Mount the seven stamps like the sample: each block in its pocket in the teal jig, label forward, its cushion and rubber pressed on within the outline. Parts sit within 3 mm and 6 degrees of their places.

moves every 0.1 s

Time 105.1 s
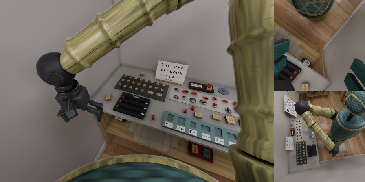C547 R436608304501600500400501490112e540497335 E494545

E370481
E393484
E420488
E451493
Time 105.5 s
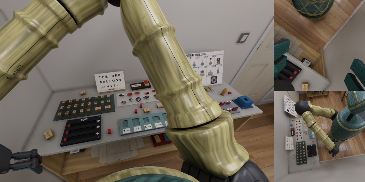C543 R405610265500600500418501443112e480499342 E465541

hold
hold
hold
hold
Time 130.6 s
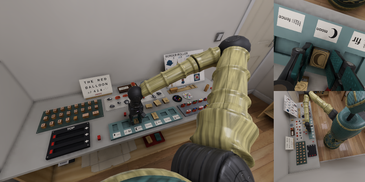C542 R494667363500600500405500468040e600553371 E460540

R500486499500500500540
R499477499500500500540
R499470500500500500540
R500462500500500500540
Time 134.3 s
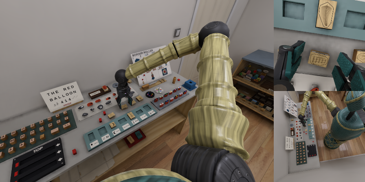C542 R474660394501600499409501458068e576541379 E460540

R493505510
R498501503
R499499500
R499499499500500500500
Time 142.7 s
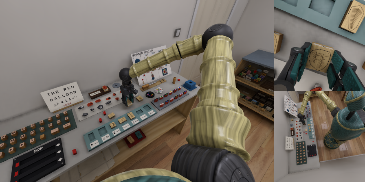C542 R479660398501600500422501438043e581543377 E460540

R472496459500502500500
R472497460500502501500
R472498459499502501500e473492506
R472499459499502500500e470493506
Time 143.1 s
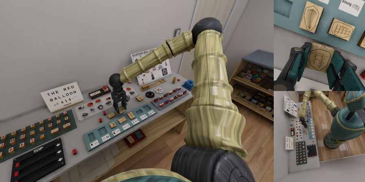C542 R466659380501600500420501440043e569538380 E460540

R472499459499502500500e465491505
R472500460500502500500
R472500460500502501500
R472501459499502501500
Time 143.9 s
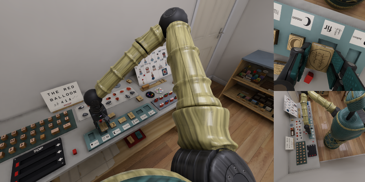C542 R444660348502600501417502445043e534530382 E460540

R493501488499501501500
hold
hold
hold
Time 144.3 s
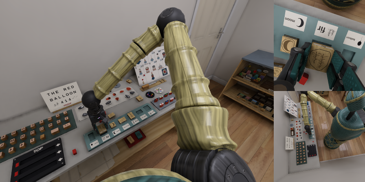C542 R442661346501600500416501445043e530530382 E460540

R500507500
R500514501
R500514501
R500509500
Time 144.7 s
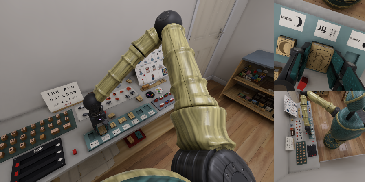C542 R442666346501600500416501445043e529532383 E460540

R500507499
R500506500
hold
R500501500
hold
hold
R500500500
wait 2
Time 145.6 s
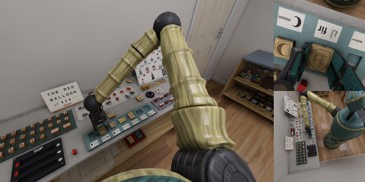C542 R442667346501600500416501445043e527533383 E460540

hold
R499500500500500500510
R499500500500500500509
hold
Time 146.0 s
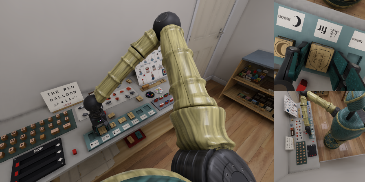C542 R442668346501600500416501445053e527534383 E460540

hold
R500497499
R500490499
R502485504
R506487516500499500500
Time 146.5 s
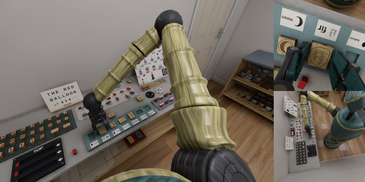C542 R443664347501600500416501445052e530532383 E460540

R510492528500498500512
R512496536500497500500
R514498539500496500500
R514499540500496500500
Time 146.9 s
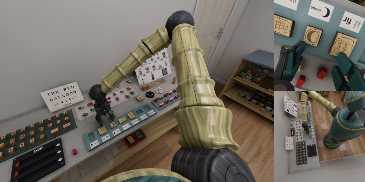C542 R448661361500600500419500442064e542533383 E460540

R513500537500497499500
R510501529500498499500
R506500519501498500500
R503500508
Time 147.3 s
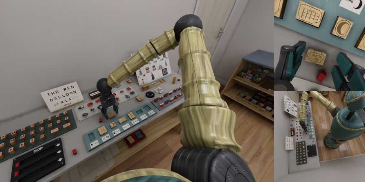C542 R452662374501600499421500438064e550536383 E460540

hold
hold
R500511500500500500490
R500521501
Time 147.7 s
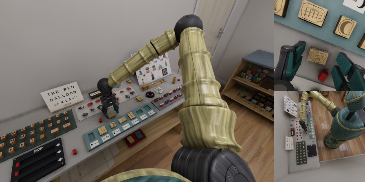C542 R453664375501600500421500438064e550537384 E460540

R500518501
R500509499
hold
hold
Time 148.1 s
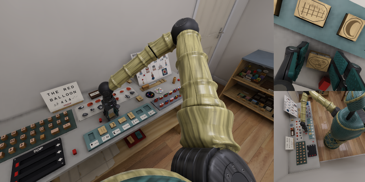C542 R453669375501600499421500438054e548539385 E460540

hold
R500500500500500500480
R500500500
hold
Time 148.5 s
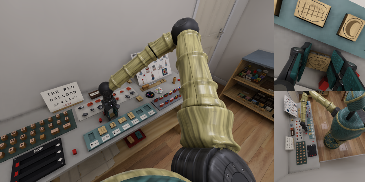C542 R453669375501600500421500438043e548539385 E460540

hold
R499492500
R500478500
R509474501
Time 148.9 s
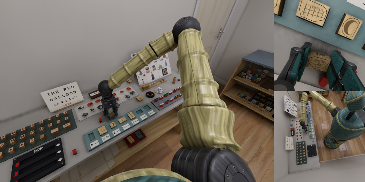C542 R453665375500600500422500438043e550537383 E460540

R525482503500501500500
R539492506500502500500
R549497508500503499500
R553498508500503499500
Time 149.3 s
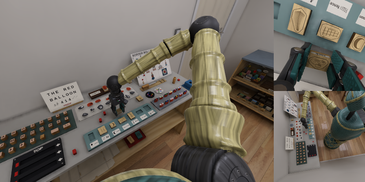C542 R468659377500600500420500440043e569537379 E460540

R553499507500503499500
R553500508500503499500
R553502509500503499500
R548503507500503499500
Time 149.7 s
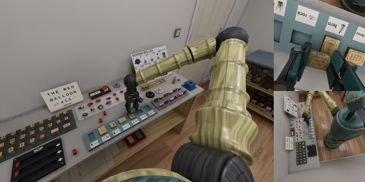C542 R491659381500600499417499444043e598547371 E460540

R537503505e543532481
R522502503e525522488
R508501501500501499500
hold
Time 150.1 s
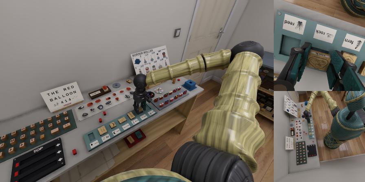C542 R502661382500600499416500446043e611556364 E460540

R499500500
R500500500
hold
R500501500
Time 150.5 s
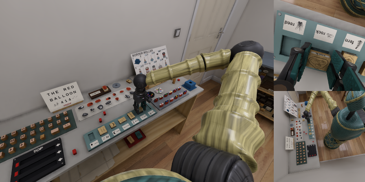C542 R502661382501600499416500446043e611556365 E460540

R499506500
R499512500
R500513500
R500510500501500500500
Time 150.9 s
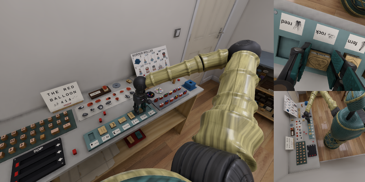C542 R502665383501600499416500446043e609556366 E460540

R500507499
R500505499
hold
R500503500
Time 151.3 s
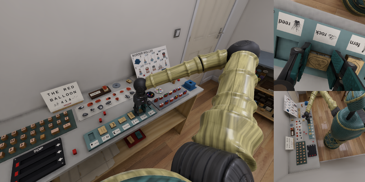C542 R502667383500600501416501446043e608556367 E460540

hold
hold
R500500500500500500500
hold
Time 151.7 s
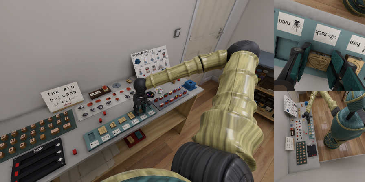C542 R502667383500600501416500445043e609556366 E460540

hold
hold
hold
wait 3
R500500499500500500510
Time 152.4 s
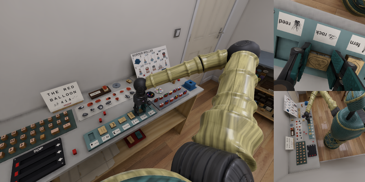C542 R502667383500600500416501445044e609556366 E460540

R500500499500500500509
R499499500
R499499500
R499498499
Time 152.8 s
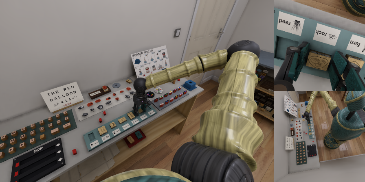C542 R502667383500600500416500445052e609556366 E460540

R500493499499500500500
R500488504
R500488518
R499491533500499499507
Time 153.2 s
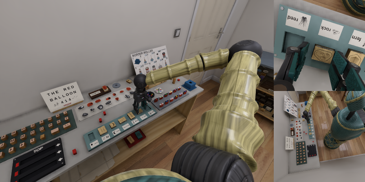C542 R502662388500600499416500445053e609556366 E460540

R499495545500498499500
R499498551500498500500
R500499552
R500500550501499500500
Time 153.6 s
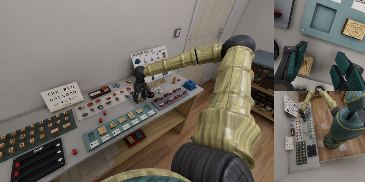C542 R502662410501600499418500443059e603552369 E460540

R499500540501498500500
R499500527
R500499514
hold
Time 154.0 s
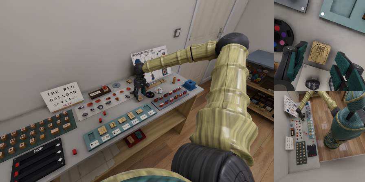C542 R502662420500600499418500442059e597550372 E460540

hold
hold
R500512499500500500493
R500522499500501500500
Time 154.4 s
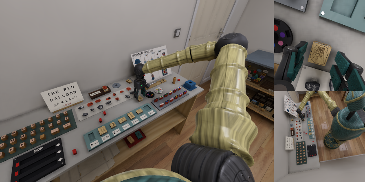C542 R502665420501600499418500442054e597551372 E460540

R500519499
R499508499
hold
hold
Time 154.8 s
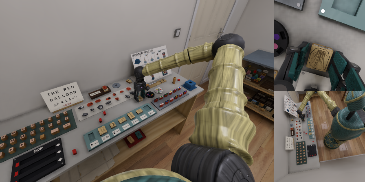C542 R502669420500600499418500443052e595552374 E460540

R500500500500500500480
hold
hold
hold
R499498499
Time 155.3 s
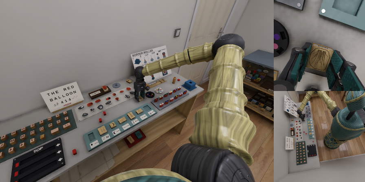C542 R502669420500600499418500443041e595552374 E460540

R499490499
R500482498
R505480489
R511482479
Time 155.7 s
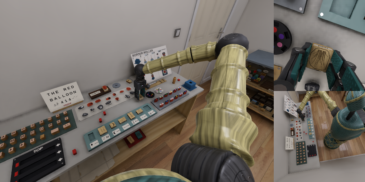C542 R503663418500600500418500443041e599551371 E460540

R516487469500501500500
R518492463500502500500
R519499461
R519502462499501499500
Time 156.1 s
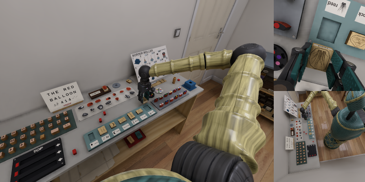C542 R510659404500600500417500444041e616560362 E460540

R516503469499501499500
R512504477
R506503487
hold
